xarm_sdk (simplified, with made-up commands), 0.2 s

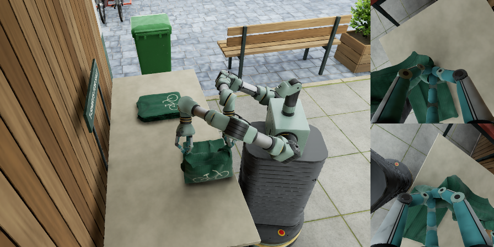R 328 202 1092, -11 44 -89, 96 28 1, 0, tips 0 -5 142, 8 1 144, -7 2 143. L 556 266 1092, -1 46 -89, 96 25 12, 0, tips 0 7 144, 9 -4 144, -7 -2 142. Base. Camera 406 1225 2117, 11 -75 -65, -99 -12 -4
right.set_servo_cartesian([328.0, 201.6, 1092.2, 179.1, -27.0, 106.4])
right.set_gripper_position(0)
right.move_thumb(0.0, -5.3, 142.3)
right.move_index(8.2, 0.6, 143.5)
right.move_middle(-7.2, 2.1, 143.2)
left.set_servo_cartesian([556.2, 266.3, 1092.2, 172.2, -26.1, 108.3])
left.set_gripper_position(1)
left.move_thumb(0.0, 7.4, 143.6)
left.move_index(9.4, -3.6, 144.2)
left.move_middle(-6.7, -1.8, 142.4)
base.move(0.0, 0.0, 0.0)

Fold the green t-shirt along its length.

right.set_servo_cartesian([326.6, 199.6, 1091.1, 179.5, -27.3, 106.0])
right.set_gripper_position(131)
right.move_thumb(0.0, 11.8, 130.3)
right.move_index(-19.9, -11.4, 120.9)
right.move_middle(18.9, -10.9, 121.3)
left.set_servo_cartesian([555.2, 263.7, 1091.5, 172.0, -26.0, 108.1])
left.set_gripper_position(125)
left.move_thumb(0.0, -12.6, 130.0)
left.move_index(-19.0, 11.1, 121.3)
left.move_middle(18.2, 10.3, 121.5)
base.move(0.0, -0.1, 0.0)
